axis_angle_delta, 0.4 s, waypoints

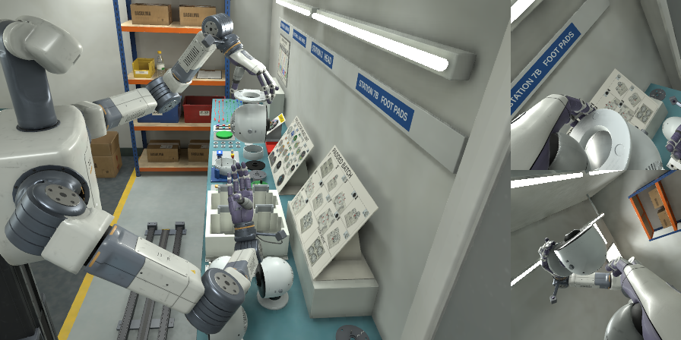R 499 24 436, -31 5 95, 41 91 8, 96, tips 15 -37 106, 21 130 107, 4 130 108, -12 131 104, -30 124 85. L 584 156 620, 4 -5 -100, -74 67 -7, 96, tips 10 12 122, 22 -106 124, 4 -102 126, -13 -99 122, -28 -113 96. Base. Camera 204 -817 929, 34 82 -47, 93 -36 4

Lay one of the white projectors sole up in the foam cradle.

right position: 0.0 0.0 0.0; rotation: -0.64 -0.05 -0.77 0.1; thumb: 0.0 0.0 0.0; index: 0.0 0.0 0.0; middle: 0.0 0.0 0.0; ring: 0.0 0.0 0.0; little: 0.0 0.1 -0.2
left position: 6.5 9.4 -11.0; rotation: 0.22 -0.22 0.95 1.9; gripper: 8.7; thumb: -0.1 -1.2 0.2; index: 0.0 0.5 0.1; middle: 0.0 1.1 0.1; ring: 0.1 0.5 0.1; little: 0.0 -0.1 -0.2
base: 0.0 0.0 0.0
